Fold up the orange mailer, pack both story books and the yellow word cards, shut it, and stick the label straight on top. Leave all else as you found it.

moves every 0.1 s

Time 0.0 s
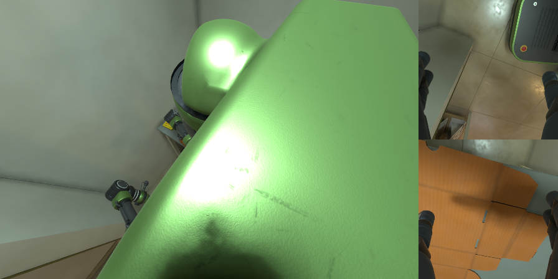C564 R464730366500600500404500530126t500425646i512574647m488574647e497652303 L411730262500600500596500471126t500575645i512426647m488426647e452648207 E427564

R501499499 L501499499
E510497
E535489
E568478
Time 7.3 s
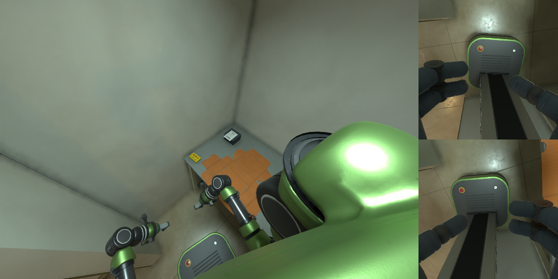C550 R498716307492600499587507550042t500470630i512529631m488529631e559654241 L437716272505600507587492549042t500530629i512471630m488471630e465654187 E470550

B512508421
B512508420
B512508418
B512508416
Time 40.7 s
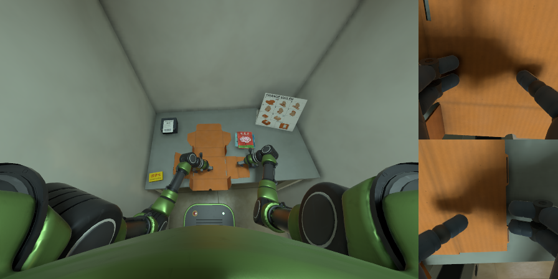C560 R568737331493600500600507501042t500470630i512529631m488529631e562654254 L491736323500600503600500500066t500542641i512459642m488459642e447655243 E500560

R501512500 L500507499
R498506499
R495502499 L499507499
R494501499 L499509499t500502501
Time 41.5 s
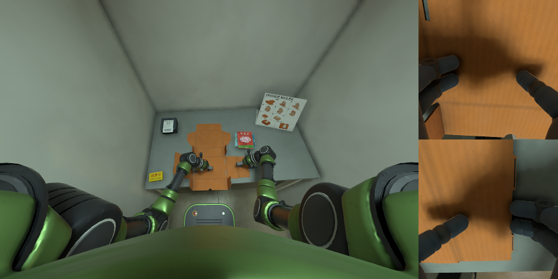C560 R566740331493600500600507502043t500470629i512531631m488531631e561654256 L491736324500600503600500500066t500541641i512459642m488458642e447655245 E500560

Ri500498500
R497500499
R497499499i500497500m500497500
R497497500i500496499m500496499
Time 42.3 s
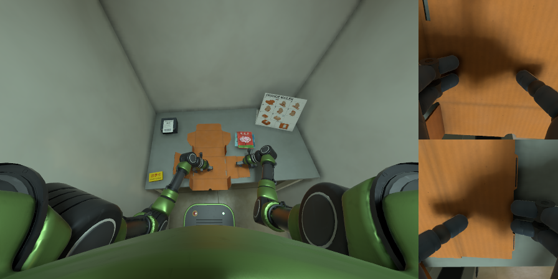C560 R565737331491600500600509502045t500470630i512531631m488531631e561654255 L491736324500600503600500500066t500541642i512459642m488458643e447655245 E500560

R496488500499500508500
R495485500499500510500i500493498m500494498
R494482500499500512500m500493498 Lm500504502
R491480500500500515500
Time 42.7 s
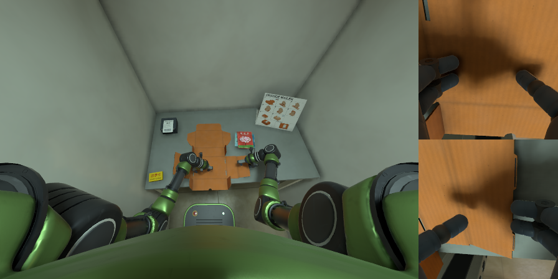C560 R564731331479598500598521502044t500470630i512531631m488531631e562654256 L491736324500600503600500500066t500541642i512459642m488458643e447655245 E500560

R488478499500500516500i500492498m500493498 Lt500505500
R484477499499500517500m500493498
R484481499499499515500m500493498
R487489499 Lm500505502
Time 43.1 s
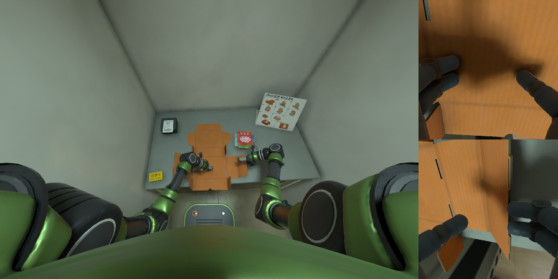C560 R560724331462592500592538502040t500470630i512527629m488527629e563654257 L491736324499600503600501501066t500542641i512459642m488459643e447655245 E500560

R497498500499500502500 Lt500505501
R510504500500500495500m500498501
R519514500500500489500i500499501 L500509499
R523527501500500485500i500503502m500503502 L500508499
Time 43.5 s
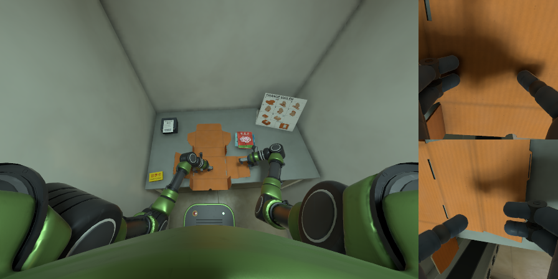C560 R564726331468595500595532502037t500470630i512524629m488524630e564654257 L491736324499600503600501500066t500543642i512459642m488460643e448655244 E500560

R519536501500500486500i500505501m500505501 L500506499
R510536500500500489500 L500505499
R503527500500500493500i500503500 L500504499m500503501
R500514499
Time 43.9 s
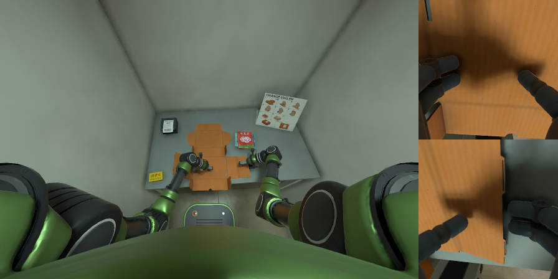C560 R568738331480598499598520502042t500470630i512528630m488529630e564654258 L491736323499600503600501500067t500544642i512459642m488460643e447655244 E500560

R500505499
Lt500502500m500502501
hold
Lt500501500
R496500500
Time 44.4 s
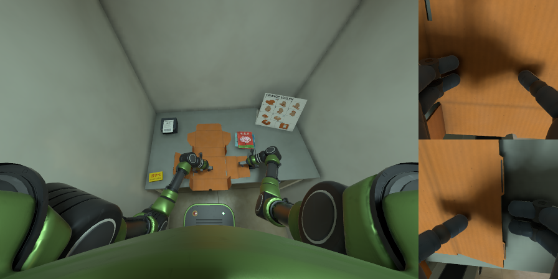C560 R568738331481598499598519502042t500470630i512529630m488529630e564654259 L491736323499600503600501501068t500544642i512459642m488460643e447655244 E500560

R489500500500500501500 Lm500502500
R485498500500500503500 Lt500501500
R485494499500500504500 Lt500499500m500502500
R485484499500500505500
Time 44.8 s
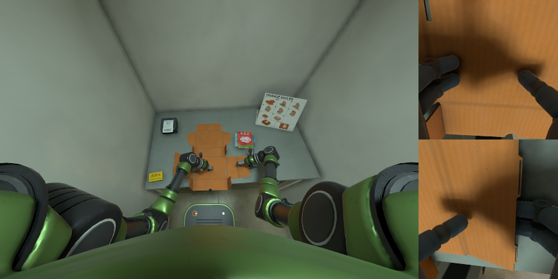C560 R564738331478598499598522502042t500470630i512529630m488529630e563654258 L491736323500600503600500500067t500544642i512459642m488459642e447655243 E500560

R484472499500500505500 Lm500502501
R479460499500500505500
R472452499500500505500
R460450498500500504500 Lt500499500
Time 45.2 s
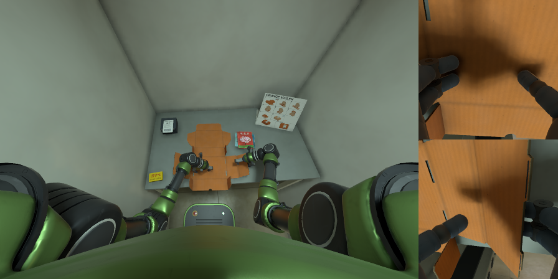C560 R557725331473596499596527502043t500470630i512529631m488530630e561655253 L491736323500600503600500501067t500543642i512459642m488459642e447655243 E500560

R448451498500500504500
R438459498
R432471498500500503500
R438483498500500503500m500499500 Lt500498500
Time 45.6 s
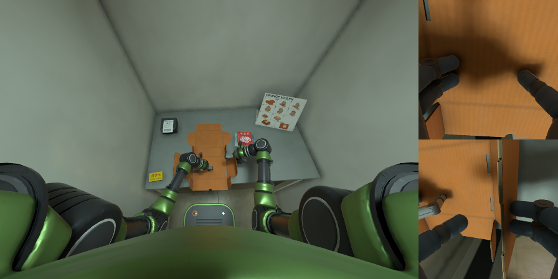C560 R537710330470595499595530502043t500470630i512530630m488530630e558655246 L491736323500600503600500501067t500543641i512459642m488459642e447655244 E500560

R452493498500500503500
R472498498
R491499499500500500500
R509493499501500497500m500499501
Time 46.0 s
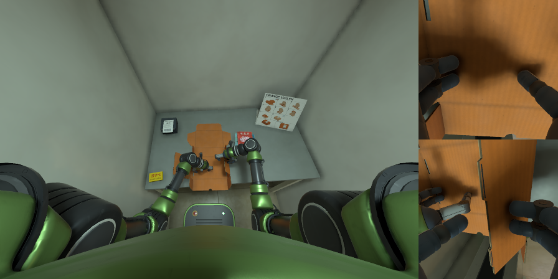C560 R525708330469595499595531502043t500470630i512529630m488529630e558655245 L491736323499600503600500501067t500543641i512459642m488459642e447655244 E500560

R524484500503500493500i500499501
R528476500504500491500
R524471500503500489500 Lt500497500
R515478495505501490500
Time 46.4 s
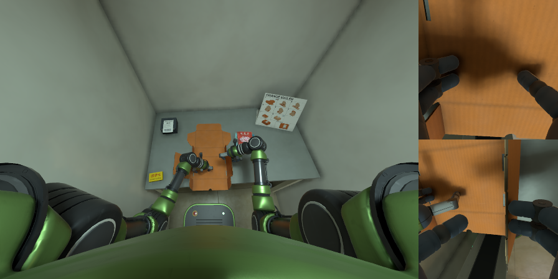C560 R533701330478597503597522503042t500470630i512529631m488529631e558655243 L491736323499600503600501501067t500543641i512459642m488459642e447655244 E500560

R507493487509501492500i500500499m500500499
R502509476516502494500
R500519466522502494500
R499523460527503493500
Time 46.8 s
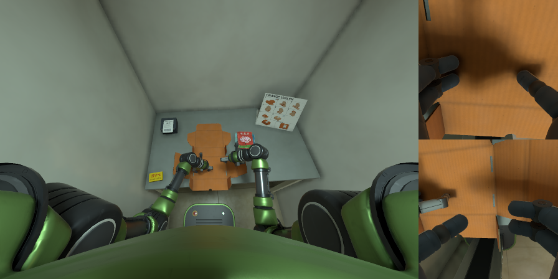C560 R535702324487597519599513503042t500470630i512529630m488529631e557654227 L491736323499600503600501501066t500542641i512459642m488459642e447655243 E500560

R499524457529503493500
R500526458529503493500
R500529460527502493500
R501532465521502494500
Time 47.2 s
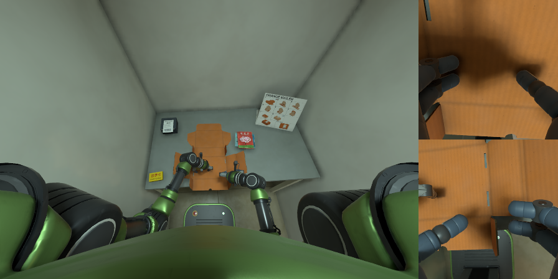C560 R535711310496586551600503503042t500470630i512529630m488529630e561643199 L491736324499600503600501500065t500541641i512459642m488459642e447655244 E500560

R501532473
R501532482
R500533492
R499528497501500500500 Lt500499500
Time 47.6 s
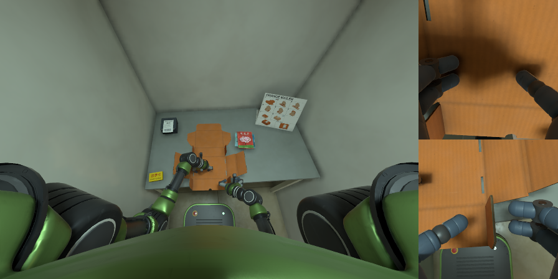C560 R535722303499580560600500502042t500470630i512529630m488529630e566640194 L491736324499600503600501500065t500541641i512459642m488459642e447655244 E500560

R499517500 Lt500500501
hold
hold
hold
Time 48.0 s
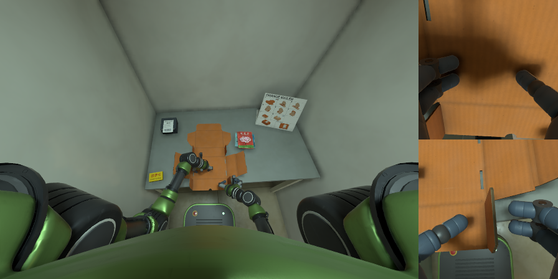C560 R535726303499580561600500502042t500470630i512529630m488529630e566641195 L491736324500600503600500500065t500541642i512459642m488459643e447655244 E500560

Rt500504500i500496500m500496500
Rt500505500i500495500m500495500 Lt500501500
Rt500505500
Rt500505500i500495500m500495500
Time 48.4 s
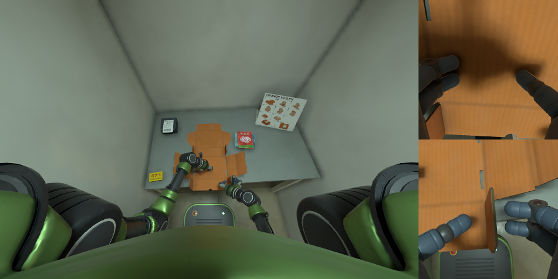C560 R535726303499580560600500502033t500474630i512524630m488525630e566641195 L491736324500600503600500500065t500541642i512459642m488459643e447655244 E500560

Rt500505500i500495500m500495500 L500504499t500501500
Rt500505500i500495500m500495500
Rt500505500i500495500m500495500
Rt500505500i500495500m500495500 Lt500502500
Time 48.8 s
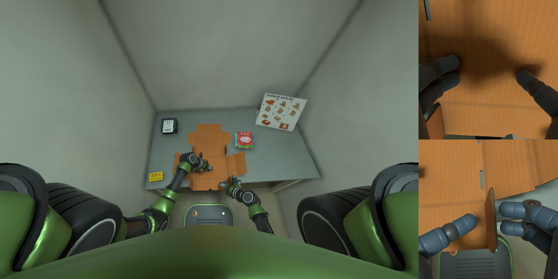C560 R535726303499580560600500502022t500480630i512519630m488519630e566641195 L491736324500600503600500500065t500541642i512459642m488459643e447655244 E500560

Rt500505500i500495500m500495500
Rt500505500i500495500m500495500
Rt500505500i500495500m500495500
Rt500505500i500495500m500495500
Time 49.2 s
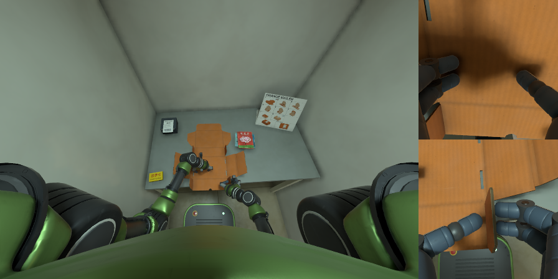C560 R535726303499580560600500502010t500486630i512513630m488513630e566641195 L491736324499600503600501500065t500542641i512459642m488459642e447655244 E500560

Rt500505500i500495500m500495500
Rt500505500i500495500m500495500
Rt500505500i500495500m500495500
Rt500505500i500495500m500495500 Lt500502500
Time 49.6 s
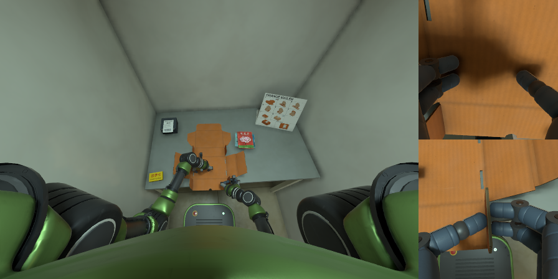C560 R535726303499580560600500502000t500491630i512509631m488508631e566641195 L491736324499600503600501500065t500542641i512459642m488459642e447655244 E500560

Rt500501500i500499500m500500499
Rt500506495i500495497m500496497 Lm500502501
Rt500512490i500491493m500492494 Lm500502501
Rt500516486i500487491m500488492 Lt500502501m500501502
Rt500515488m500489493
Rm500489494
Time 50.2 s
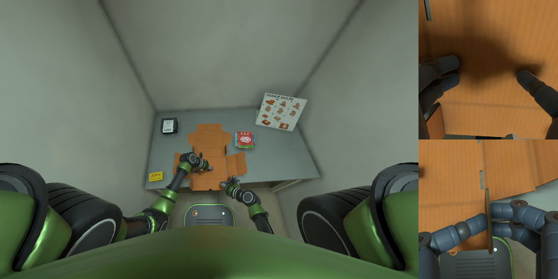C560 R535727303499580560600500502000t500493628i512508630m488507629e566641195 L491736324499600503600501500066t500542642i512459642m488459643e447655244 E500560

Rt500514490
R499499500 L500506499t500502500
R498499500498500500500 L500508499m500501501
R497498502492500500500
R498496505485499500500
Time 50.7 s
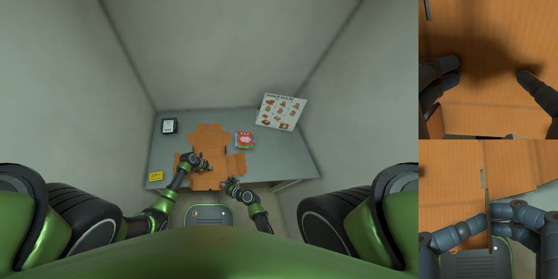C560 R535727303499581558600500502000t500493628i512508630m488507630e567641196 L491736324499600503600501500066t500542641i512459642m488459643e447655244 E500560

R499495507480499500500
R500495508477500499500
R499496509477500499500
R499496510477500499500
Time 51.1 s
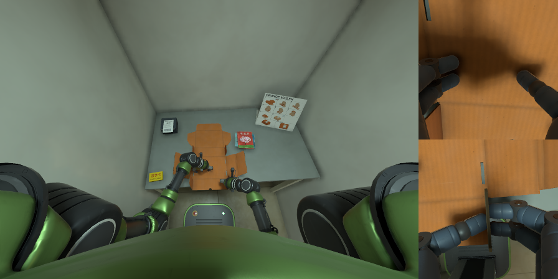C560 R534726305499593536600500502000t500493628i512508629m488507630e563646205 L491736324499600503600501500066t500542641i512459642m488459642e447655244 E500560

R500496511477500499500
R500497512476500499500
R499498514476500500500
R498499515476500499500
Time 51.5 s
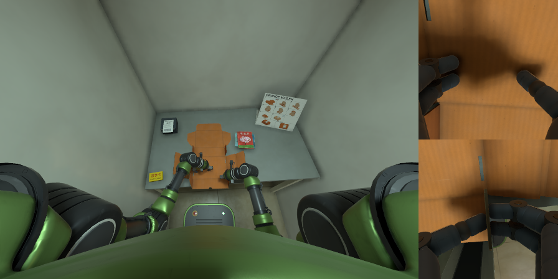C560 R534725308500600509600500502000t500493628i512507629m488507630e560652220 L491736324499600503600501501066t500542641i512459642m488459642e447655244 E500560

R498500516477500498500i500489495m500488492
R497501516479499497500
R496503517481499497500
R496505518484499496500
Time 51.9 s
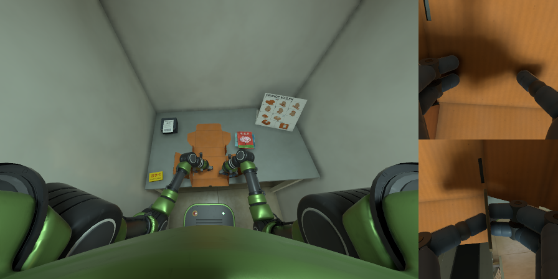C560 R534725313504599483600497502000t500493628i512507629m488507630e558655238 L491736324499600503600501501066t500542641i512459642m488459642e447655244 E500560

R495508519491499496500
R495511520499499495500
R495513519506499495500
R496516518510499496500
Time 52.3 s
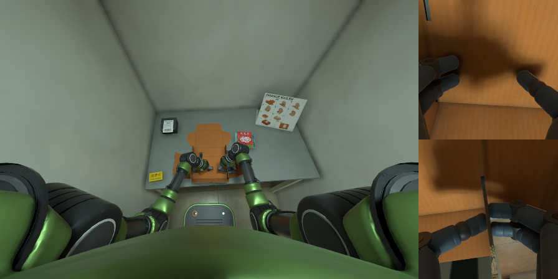C560 R533728319510597478599491504000t500493628i512507630m488508629e557655249 L491736324499600503600501501066t500542641i512459642m488459642e447655244 E500560

R497517515512499497500 Lm500501502
R498516513512499497500t500512492i500488493m500486492
R499512509509500498500
Ri500487491m500485492
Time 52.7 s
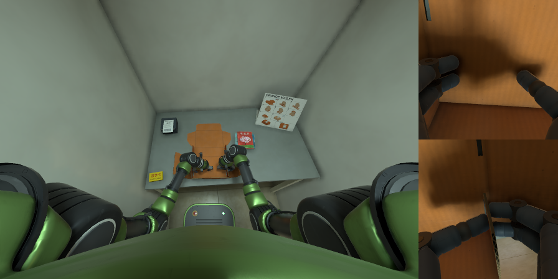C560 R532732324514598489599486504000t500494626i512507631m488509629e557655248 L491736324499600503600501501066t500542641i512459642m488459642e447655244 E500560

hold
Lt500503501
hold
Rt500509496i500490493m500489495
R500502501t500503499i500496498m500496499
R501500502t500499500i500501500m500500501
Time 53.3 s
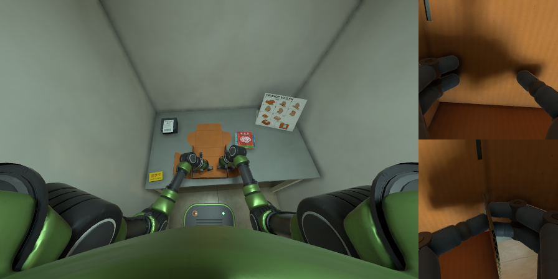C560 R533732324515599491599486503000t500494627i512508632m488509629e557655248 L491736324500600503600500501066t500542642i512459642m488459643e447655244 E500560

R504495505t500498500i500502500m500502500
R505491509500500501500t500497499i500503499m500503499 Lm500500502
R504490516497500502500t500496499i500504499m500504499
R503493523492501504500t500486501i500513499m500513500 Lt500502501
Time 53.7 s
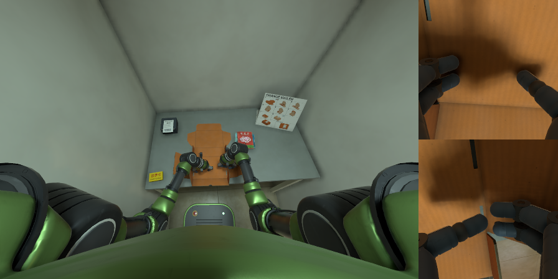C560 R534729327513599489599487503005t500490627i512511631m488512629e557655250 L491736324500600503600500501066t500542642i512459642m488459643e447655244 E500560

R503494532487502506500t500482502i500516499m500515501
R504493539484502508500t500485502m500512501
R503493543484502508500
R502494545487501507500t500497501i500503500
